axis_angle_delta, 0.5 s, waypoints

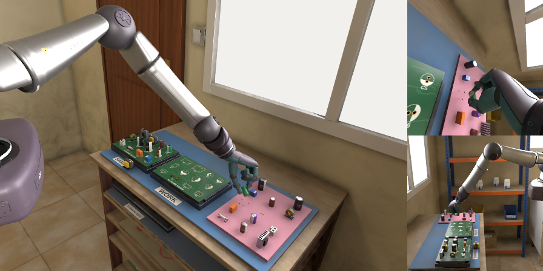R 679 24 874, -2 -40 -91, 100 -5 0, 5, tips 16 31 124, 16 60 126, 6 44 66, -10 42 59, -21 41 54. Camera 216 -527 1407, 43 78 -45, 89 -46 6

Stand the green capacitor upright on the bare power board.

position: -0.6 3.1 1.0; rotation: 0.93 0.03 0.36 25.1; gripper: 0.0; thumb: 0.0 0.8 -0.2; index: 0.1 -0.8 -0.3; middle: 0.0 0.0 0.1; ring: 0.0 0.0 0.0; little: 0.1 -0.1 0.0
